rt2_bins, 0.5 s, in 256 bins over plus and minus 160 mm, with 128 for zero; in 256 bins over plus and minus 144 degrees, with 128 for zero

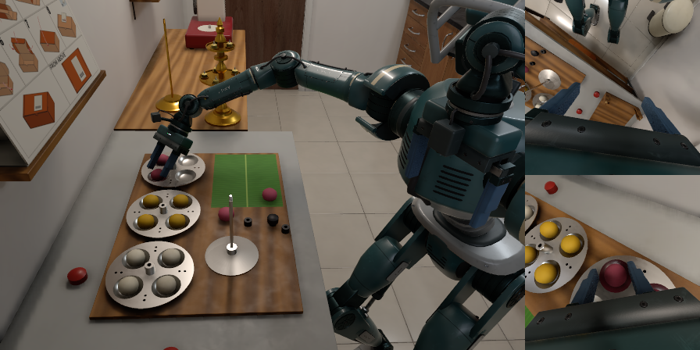R 572 -548 48, 62 26 -74, 38 -92 0, 52. L 309 170 391, 0 0 -100, 0 100 0, 110. Base. Camera 740 453 729, -37 -72 -58, -90 44 3

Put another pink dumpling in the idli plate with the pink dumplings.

0 94 197 143 128 128 130 134 128 128 128 128 128 128 0 128 128 128
